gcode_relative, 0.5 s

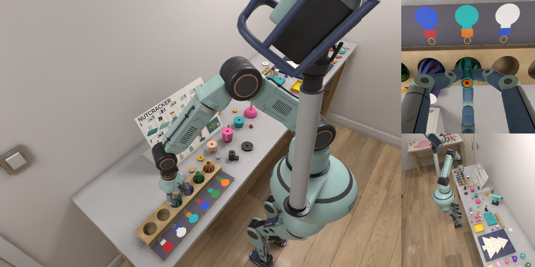R 305 420 83, 0 0 -100, 53 85 0, 21, tips 0 -19 147, 15 9 147, -17 10 146. Base. Camera -166 748 970, 49 -53 -70, -77 -63 -6

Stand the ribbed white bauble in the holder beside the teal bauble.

G91 G1 X0.1 Y-0.5 Z8.5 A0.0 B0.0 C0.0 S31.6
M100 (thumb) 0.0 -2.8 0.0
M100 (index) 3.3 1.7 0.0
M100 (middle) -0.2 0.7 -0.1
